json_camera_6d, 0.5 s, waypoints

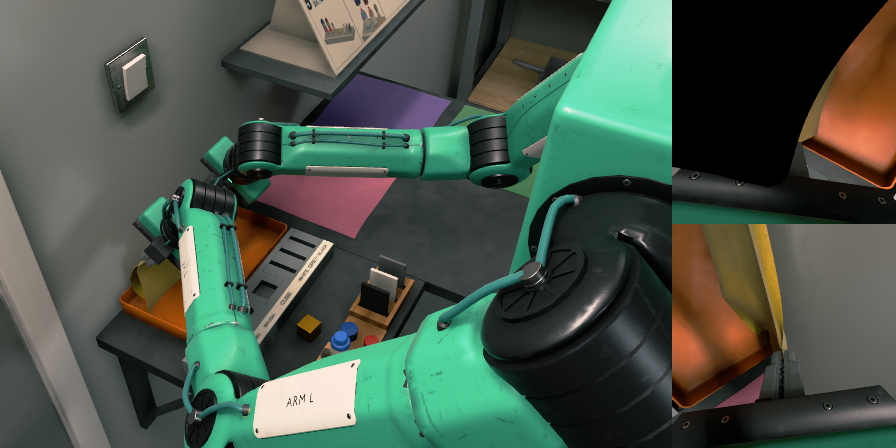R -212 -65 1271, -46 24 86, -69 -71 -17, 3. L -300 52 1144, -56 36 75, 68 72 16, 2. Base. Camera 947, 2 -72 -69
{"right": {"position": [-0.212, -0.065, 1.271], "rotation": [-0.567, 0.664, -0.488, -0.687, -0.708, -0.165], "gripper": 0.003}, "left": {"position": [-0.300, 0.052, 1.144], "rotation": [0.478, -0.601, 0.641, 0.679, 0.715, 0.163], "gripper": 0.002}, "base": [0.000, 0.000, 0.000]}

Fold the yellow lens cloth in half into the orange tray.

{"right": {"position": [-0.187, -0.039, 1.278], "rotation": [-0.554, 0.678, -0.483, -0.731, -0.674, -0.108], "gripper": 0.004}, "left": {"position": [-0.275, 0.078, 1.151], "rotation": [0.478, -0.601, 0.640, 0.723, 0.683, 0.102], "gripper": 0.000}, "base": [0.000, 0.000, 0.000]}
